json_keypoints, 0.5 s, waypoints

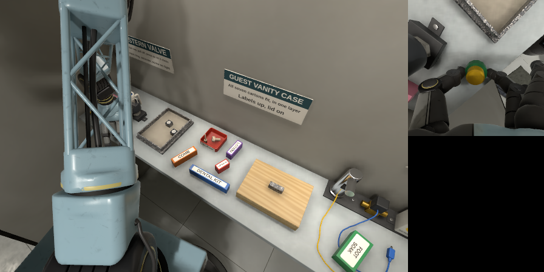R 505 462 27, 0 0 -100, -89 -45 0, 44, tips 0 -35 176, 30 117 163, 0 32 178, -30 118 163. Camera 102 -169 745, 55 29 -78, 41 -91 -5
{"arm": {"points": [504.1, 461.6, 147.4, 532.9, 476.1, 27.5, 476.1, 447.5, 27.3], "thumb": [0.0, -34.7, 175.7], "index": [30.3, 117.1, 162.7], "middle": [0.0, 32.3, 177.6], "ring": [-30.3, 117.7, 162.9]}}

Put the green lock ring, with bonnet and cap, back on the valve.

{"arm": {"points": [511.2, 461.9, 231.1, 536.0, 466.6, 111.3, 487.9, 457.4, 111.0], "thumb": [0.0, -15.6, 169.9], "index": [30.3, 101.9, 172.7], "middle": [0.0, 3.1, 167.5], "ring": [-30.3, 102.9, 172.8]}}
